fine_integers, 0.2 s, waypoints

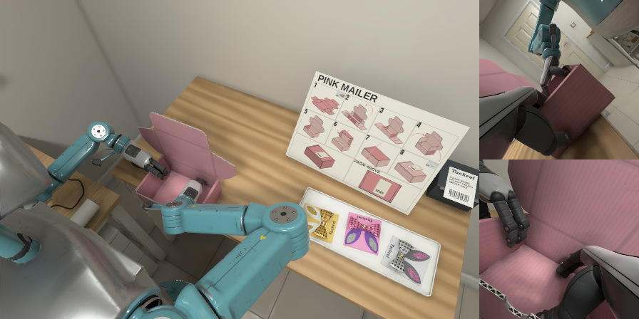R 402 21 18, 3 32 -95, 100 5 5, 73, tips 18 2 124, 21 90 126, 6 90 125. L 424 158 30, 10 -40 -91, 0 92 -40, 14, tips 16 -37 122, 21 -67 125, 4 -66 125. Base. Camera 141 -369 873, 46 31 -83, 49 -87 -6
40214,2093,1845,-20078,-21219,-3765,7308,1760,196,12390,2116,9017,12556,587,8992,12485,42443,15784,3018,-314,29808,-6248,1441,1616,-3715,12207,2134,-6666,12459,409,-6647,12540,0,0,0

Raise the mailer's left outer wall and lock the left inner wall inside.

40111,1865,517,-20231,-21280,-3722,7071,1506,453,12426,2113,9039,12554,435,8921,12545,42569,15750,3144,-370,29950,-5730,0,1617,-4015,12106,2030,-6521,12410,408,-6553,12491,3,-8,-4
